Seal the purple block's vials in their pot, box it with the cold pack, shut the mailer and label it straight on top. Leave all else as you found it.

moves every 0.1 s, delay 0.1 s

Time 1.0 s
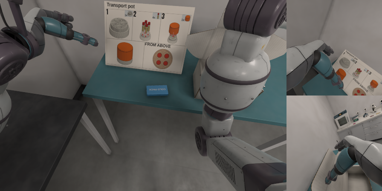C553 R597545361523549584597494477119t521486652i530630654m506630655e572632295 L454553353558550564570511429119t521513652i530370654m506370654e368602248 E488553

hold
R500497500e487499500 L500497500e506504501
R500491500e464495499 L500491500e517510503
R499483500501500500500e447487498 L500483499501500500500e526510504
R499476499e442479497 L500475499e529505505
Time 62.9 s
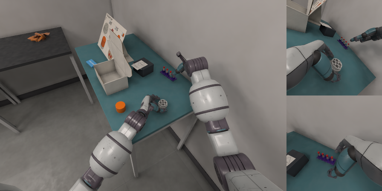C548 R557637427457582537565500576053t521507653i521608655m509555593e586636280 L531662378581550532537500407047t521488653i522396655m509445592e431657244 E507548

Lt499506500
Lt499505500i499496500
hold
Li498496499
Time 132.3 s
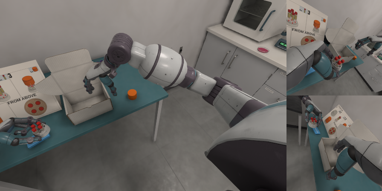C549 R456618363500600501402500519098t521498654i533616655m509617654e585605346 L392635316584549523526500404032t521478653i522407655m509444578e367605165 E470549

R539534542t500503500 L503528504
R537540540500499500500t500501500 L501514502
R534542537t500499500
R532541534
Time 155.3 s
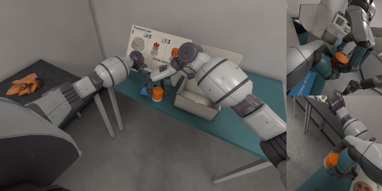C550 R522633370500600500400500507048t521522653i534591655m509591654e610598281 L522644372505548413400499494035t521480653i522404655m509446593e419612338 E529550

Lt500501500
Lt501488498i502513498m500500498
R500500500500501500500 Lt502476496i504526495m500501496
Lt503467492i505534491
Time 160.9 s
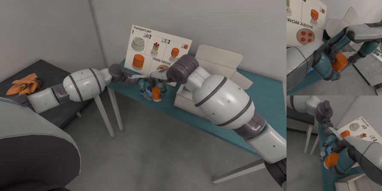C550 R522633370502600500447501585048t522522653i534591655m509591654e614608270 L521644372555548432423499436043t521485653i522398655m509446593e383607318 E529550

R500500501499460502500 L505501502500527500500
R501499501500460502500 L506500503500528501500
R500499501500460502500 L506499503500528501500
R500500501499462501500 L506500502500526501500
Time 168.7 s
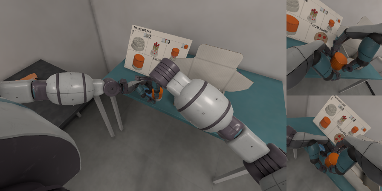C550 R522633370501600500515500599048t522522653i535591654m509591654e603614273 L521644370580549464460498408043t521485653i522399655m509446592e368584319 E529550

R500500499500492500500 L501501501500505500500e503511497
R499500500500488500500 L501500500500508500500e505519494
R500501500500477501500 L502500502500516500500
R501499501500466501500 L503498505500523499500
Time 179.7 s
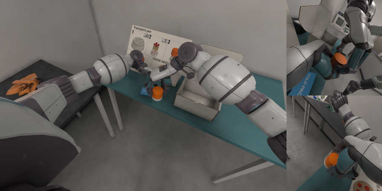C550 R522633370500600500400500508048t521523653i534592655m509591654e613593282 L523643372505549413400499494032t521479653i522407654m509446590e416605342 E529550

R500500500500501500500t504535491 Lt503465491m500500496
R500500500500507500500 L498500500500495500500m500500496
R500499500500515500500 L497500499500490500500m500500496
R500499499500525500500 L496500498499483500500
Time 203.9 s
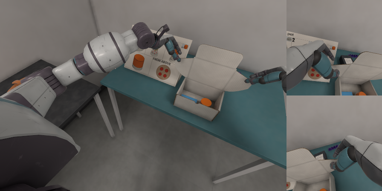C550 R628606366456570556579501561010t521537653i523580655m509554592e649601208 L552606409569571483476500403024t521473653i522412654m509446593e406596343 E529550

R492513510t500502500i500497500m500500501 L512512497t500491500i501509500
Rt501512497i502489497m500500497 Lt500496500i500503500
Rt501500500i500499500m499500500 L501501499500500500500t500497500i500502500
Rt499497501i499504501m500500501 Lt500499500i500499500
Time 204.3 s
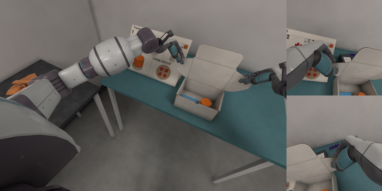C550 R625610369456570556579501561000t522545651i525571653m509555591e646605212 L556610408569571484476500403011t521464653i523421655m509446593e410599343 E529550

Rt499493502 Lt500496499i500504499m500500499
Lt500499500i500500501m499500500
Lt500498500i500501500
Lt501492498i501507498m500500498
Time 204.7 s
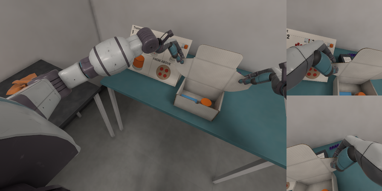C550 R625610369456570556579500561006t521539653i523577655m509555593e646605212 L556610408569571483476500403008t521462653i523422655m508446592e410599343 E529550

L500500500t500501500i500501500m500500501
Rt500502500i500499500 Lt500501501
Rt500505500i500496500 Lt499499501i500500501
Rt500505500 Li501504500
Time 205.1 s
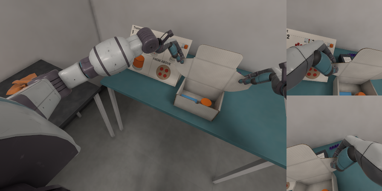C550 R625610369456570556579500561005t521540653i524577655m509555593e646605212 L556610408569571483476500403006t522461653i524424655m508446593e410599343 E529550

Rt500505500i501495500 Lt500495500
Rt500504500i501495500 Lt500495500i500504500
Rt500504500i501495500 Li500504500
Rt500504500i500495500 Lt500496500i500504500
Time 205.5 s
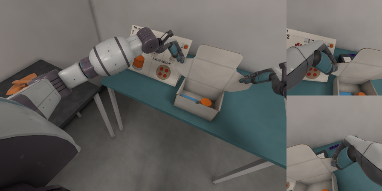C550 R625610369456570556579500561000t521546653i525571655m509555593e646605212 L556610408569571483476500403000t521455653i524429655m508446593e410599343 E529550

Rt500504500i500495500 Lt500496500i501505500
Rt501505498i501494498m500500499 Lt500496500i501505500
Rt502517493i503483492m500500497 Lt500495498i501505498m500500499
Rt504529487i506472486m500499496 Lt502483494i503517493m500500497
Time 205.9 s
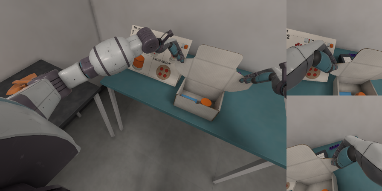C550 R625610369456570556579500561000t521548653i525568655m509555593e646605212 L556610408569571483476500403000t521452654i525432656m508446593e410599343 E529550

Rt504532485i506470484m500500496 Lt503472487i505528486m500501496
R500499500500502500500t504530486i506470485m500500496 L500500499500498500500t504468485i506531484m500500496
R497500497500513500500m500500496 L499500496500487500500m501500496
R494501494501525500500m500500496 L497501492500474499500i506531484m501500496
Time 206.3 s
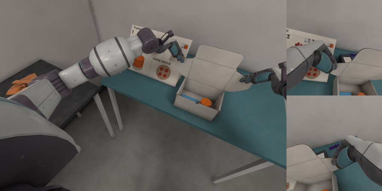C550 R625610369457570557581501559000t521550652i525566654m509554587e646605212 L556610408569571485479500402000t521450652i525434655m508446589e410599343 E529550

R490501492502531500500m500500496e473532516 L496502487500465498500t505470486m500500496
R488501491503532500500e471532520 L497502484501460497500m500500496
R487501491504531500500m500500496e468531524 L498501483501459496500
R487503492505530500500e465530527 L500502482502463496500m500500496
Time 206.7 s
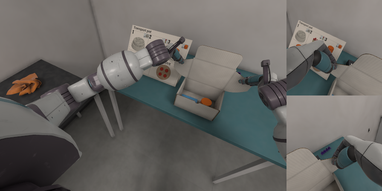C550 R622610367483568572597500522000t520551652i525567654m509554583e637616218 L555611404571568519526499404000t519449652i525434655m509446583e418612337 E529550

R486501493505524500500 L502501483503472496500
R485500494504515499500t507528487m500501498 L502500484503481497500
R485501495504508499500 L502501485503489497500t508471487m500499498
R486501496505503499500 L504501485503495497500e507509493
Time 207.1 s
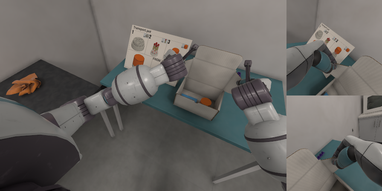C550 R618611364504562578600500495000t520552651i525568655m509555579e625626225 L554610399564562544557499418000t519448652i525433655m509446580e433625330 E529550

R486502498505501500500 L506502486503498496500e502507493
R486502499505500500500 L507501487504500496500
R485501501505499499500 L508501487504500496500
R485503501505499499500 L509502488503501496500
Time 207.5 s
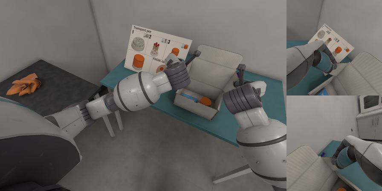C550 R613611363506556583600500493000t521551652i525567654m509555579e621630223 L556611393566556550560500420000t521449652i525433655m509445579e434629326 E529550

R485503503505499500500 L511502489503501496500
R486502504505499500500e494505500 L512501490503501496500
R487502505505499499500e495504501 L512502491503501496500
R490502505e496503501 L510501493502501497500
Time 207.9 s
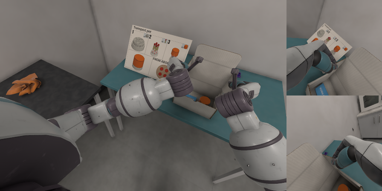C550 R608611363507551586600500492000t522550652i525567654m509555579e618632223 L560611390569551552560499420000t523451653i525433655m509445579e436631323 E529550

R492502504502499500500e496503501 L507501495502501498500
hold
L504501497
hold
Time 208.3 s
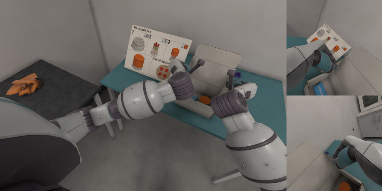C550 R607611364507549587600500491000t523549653i525567654m509555579e617633224 L561611389569549553561500421000t523452653i525433655m509445579e437632322 E529550

hold
R495502500502499500500t502528488i505472487 L501502496501503498500t503470487i506529486m500499500
R492504498503499500500t501522491i504477490 L499504494502504497500t502476490i505524490
R488508495505500500500t501519493i504481492 L495508491503505496500t501480492i504520492e479502493
R486509494506501499500t500516494i502483493 L493509489503505495500t501482493i503517493e475502491
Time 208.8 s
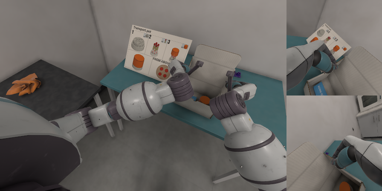C550 R606612363508548588600500491000t524549653i526567655m509555579e616634222 L560612388570547553561500420000t523452653i525433655m509444579e435633321 E529550

R485511493507501499500t497514495i499485494 L492513489503505494500t501484494i503515494e473503488
R486511493507500499500t497513495i499487495 L493512489504504494500t499485495i501514495e476503486
R488513492506499499500i501488496 L494515489504503495500t500486495i502513495e479504486
R491514492506499499500t500512496i502489496 L496515489503502496500i502512496
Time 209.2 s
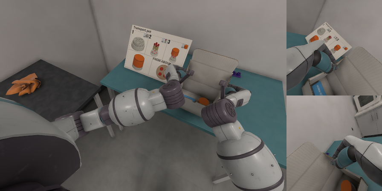C550 R602615360511540591599500488000t523548653i525568654m509555579e612638218 L557615385575539553557499418000t524453653i525433655m509444579e426634317 E529550

R492516493506499499500 L497516490503502496500t500487496i502511496
R492516493505499500500t500511496i502490496 L497517491503502496500
R492517494504498500500i501490497e498503484 L497519492503501495500
R493518495505498500500e499502484 L498519493502501496500i501509497
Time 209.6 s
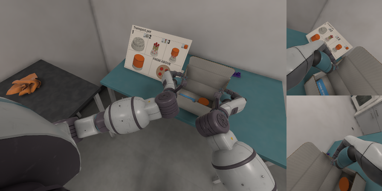C550 R600620357512532594599500487000t522547653i525568654m509555579e609641211 L555620381578532554557500418000t523455654i525433654m509444579e421636311 E529550

R495518495505499499500t500511497i501490497 L499519493502501496500
R495518496505499499500t501511497 L499519494502501496500t500486496
R495518496504499500500 L499520495503501496500t501487496e491503488
R495518497504498500500 L499519496503501496500e492503489
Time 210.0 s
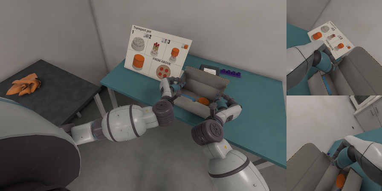C550 R598625354512525596599500487000t521547653i525568655m509555579e608642205 L553626378580525555557500418000t522454654i525433655m509444579e417639304 E529550

R496519497504499500500 L499520496502501496500e496509481
R497519498504499500500 L500520496501501497500e501515472
R497515499 L501516497501501498500e503514473
R498510500 L501510499e503509480
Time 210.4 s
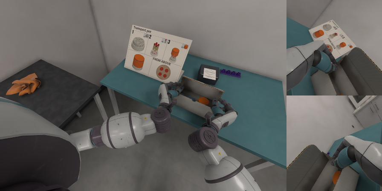C550 R596632352512519597599500488000t521547653i525568655m509555579e606644200 L552633376581518556557499418000t522454654i525433655m509444579e416642296 E529550

L501508499e502505489
R499505501499499500500 Le500502496
hold
L502502500
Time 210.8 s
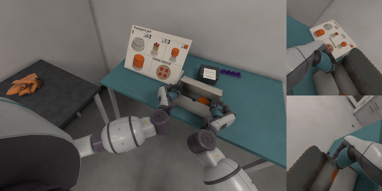C550 R596634352512517598599500488000t520547653i525568655m509555579e605644200 L552636376581517556557500418000t522454654i525433655m509444579e417645291 E529550

hold
R499502501t502506498i501495498 Lt501493498i501505499
R498502500t501500500i500499500 L501502499t499500500i500501500
R497501499t500499500i500501500 L500501498t500501500i500499500
R497500498 L500501498
R498500498t500499500i500500499 L499499497t500501499i500500499
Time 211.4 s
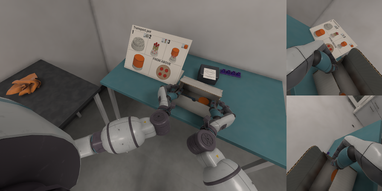C550 R595634351512518598599500488000t521546653i524571655m509555579e605644199 L552636376581517555556499417000t522456654i524430655m509444579e416645291 E529550

R498499497t500498500i500500499 L499499496t500501500i500500499
R495498492t500495500i500503499m500500501 L495498491t500505500i500496499m500500501
R490497484t500492500i499508500m500500502e500500489 L490496483t500507500i499491500m500499504
R484494476500499501500t500490500i498512500m500499509e501499483 L486492475501501501500t500509500i498487500m500502508
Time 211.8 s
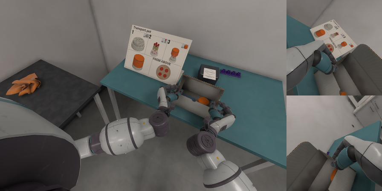C551 R594634349511518598599500488002t521542653i524574654m509555579e605644197 L550636373582518555556499417003t522458654i524427654m509444579e415645289 E529550

R481488470499497502500t501489500i498513500m500499506e503497479 L487488471503502503500t500510499i498485499m500504507
R480480467496494506500t501489500i499510500m500497506e509492475 L493478472507504507500t500508499m500501507
R479470467493489512500t501489500i499509500m500498505e521485476 L502466474512508513500i500496500m500500506e484487515
R484464472491484516500t500489500i499509500e533476481 L509453475517511518500t500502500i500501501e487482528
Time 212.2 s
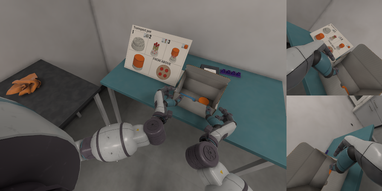C550 R585626335501523597600509497023t521528653i522589655m509552588e609641188 L547626361583521552551513415021t521470653i522411654m509446590e407642289 E529550

R491467481489481518500t500489500i499510500m500502504e543469487 L512447473520513521500i500503501m500500503e489479536
R504473494489481519500t500489500i500511500m500502503e551461495 L514443472522513522500e492476540
R519482510489481518500t500489500i500511500 L516442473522514522500e497473545
R531489524489482517500i500507500 L520445477522514522500e504475544
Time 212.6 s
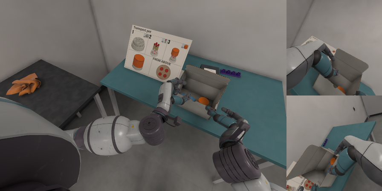C550 R582617330474533591594531515041t521516654i522601655m509554592e622632184 L551608350583531547530545416020t521470653i522414655m509446593e404636300 E529550

R540496534489482517500 L529451487521515522500e516486535
R544498538490483517500 L536457496521515522500e528495528
R547502539490483517500 L541465505520514520500e535498526
R546506539490483516500 L542471510518512518500e537495527
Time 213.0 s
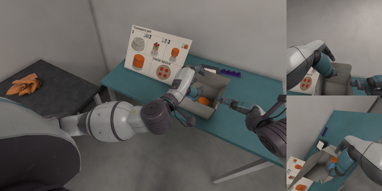C550 R595616343446536576579554530050t521510654i521606655m509554593e641613188 L563589345579544542497572431020t521470653i522414655m509446593e410630314 E529550

R545511540490484516500e509488532 L539477513515510515500e535492526
R543519541490483517500e497504543 L531483512512508512500e528490522
R539528541489482518500e492509553 L522489509508506508500e517489520
R536529540490484517500 L511493505504504504500e508491514
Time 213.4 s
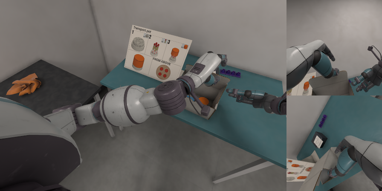C550 R611622358422530555555575537050t521510654i521606655m509554593e646606201 L577582350574551543474581448020t521470653i522414655m509446593e424628324 E529550

R530529536491486515500
R522526528493489511500 L500500501
R515516519496492507500
R508508509498496503500
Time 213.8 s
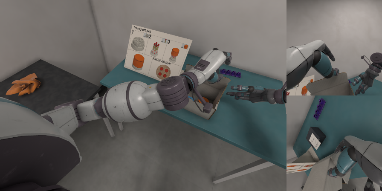C551 R622632370408518536531588536050t521510654i521606655m509554593e641608224 L579581350574552542471582450020t521470653i522414655m509446593e427626327 E529550

hold
hold
hold
hold
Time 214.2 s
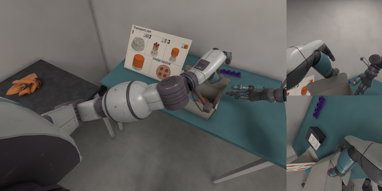C550 R623633372407517533529589536050t521510654i521606655m509554593e640608230 L579580350575552542471582450020t521470653i522414655m509446593e427626328 E529550

R500501501
hold
R495500503 L502506503t500497500i500503500
R486500507500501500500 L506517508499501501500t500496500i501505500
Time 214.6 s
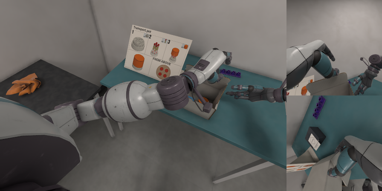C550 R623634372407517534529589536050t521510654i521606655m509554593e640608230 L579581350575552542471582450020t521470653i522414655m509446593e427625327 E529550

R478500512 L509527513498502501500t500496500
R476500514500501500500 L509528516t500496500i501504500e498504494
R478499514 L509526515t500501500i499500500e499505494
R481500512 L508522513t500497499i500504499m500500499
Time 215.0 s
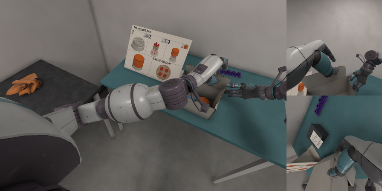C550 R614633377408517535530589536050t521510654i521606655m509554593e637609234 L583592356575553540469581450012t522465653i523419655m509446593e426628325 E529550

R487501508 L506516508t499500500i500501500m500499500
R493500504 L503507504
Lt500497500i500503500m500500499
Lt501492498i501508498m500501496
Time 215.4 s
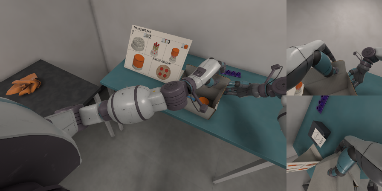C550 R610633380408517535530589536050t521510654i521606655m509554593e636610236 L584596359575553540469581450011t521465653i523421655m509445592e427629323 E529550

Lt500499500i500499500m500500501
Li500499501
Lt500500501i500500501
R500500500499501501500 Lt500497501
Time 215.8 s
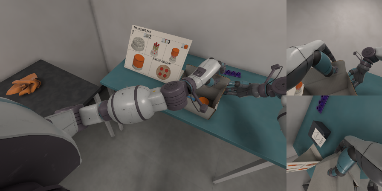C550 R610634380408517535530589536050t521510654i521606655m509554593e636610236 L584596358575553540469581450008t521463653i524422655m509446593e427629323 E529550

R500500499 Li500505500
R500500499499501501500 Lt500496500i500504500
R499500499498501501500 Lt500495500i501504500
R499500499498501502500 Lt500495500i501505500
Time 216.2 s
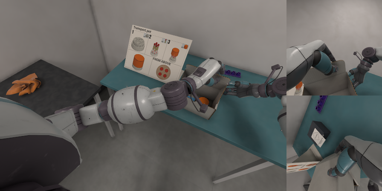C550 R610633379408516536529589534050t521510654i521606655m509554593e636610235 L584596358575553540469581450002t522459653i524428655m509445593e427629323 E529550

R499500498 Lt500495500
R500500498499501502500 Lt500495500i500505500
Lt500495500i500504500
R499500499498501501500 Lt501489496i502511496m500500498
